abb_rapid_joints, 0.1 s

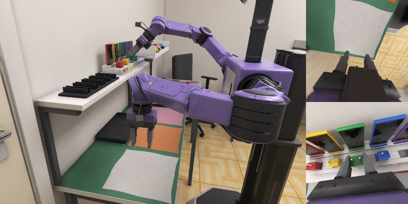R joints 137 39 64 91 69 77 30, 640 -192 1133, 71 -1 -71, -1 -100 0, 35. L joints 118 71 63 115 -49 -105 -17, 454 315 882, 1 0 -100, -100 2 -1, 48. Torso joints 646. Base. Camera 310 873 1254, 18 -92 -35, -98 -19 2
T_ROB_R: MoveAbsJ [137.5,39.1,63.5,91.2,69.5,77.3,29.9], vmax, fine, tool0;
T_ROB_R: g_MoveTo 35.3;
T_ROB_L: MoveAbsJ [118.2,71.1,63.5,114.5,-49.4,-104.5,-17.1], vmax, fine, tool0;
T_ROB_L: g_MoveTo 48.3;
Set_torso [645.7];
Set_base [0.0,0.0,0.0];

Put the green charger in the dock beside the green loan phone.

T_ROB_R: MoveAbsJ [136.0,38.4,63.4,89.9,69.1,76.0,30.3], vmax, fine, tool0;
T_ROB_R: g_MoveTo 0.3;
